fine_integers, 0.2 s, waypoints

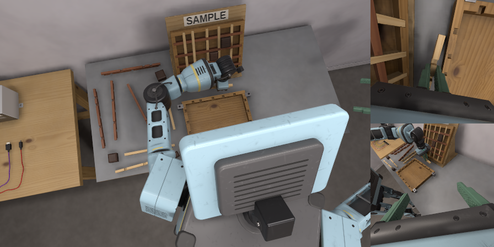R 531 -314 350, 5 82 -58, 100 -9 -3, 110. L 520 183 70, 1 0 -100, -92 -40 -1, 11. Base. Camera 59 201 1113, 21 7 -98, 32 -95 0
53122,-31386,34997,-17327,-15604,-8662,11000,51980,18288,7039,-26238,17210,-107,1087,0,0,0

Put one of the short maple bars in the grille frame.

53102,-31374,34981,-17332,-15604,-8658,11000,49117,17300,9350,-24224,19554,-26,0,-26,-2,1
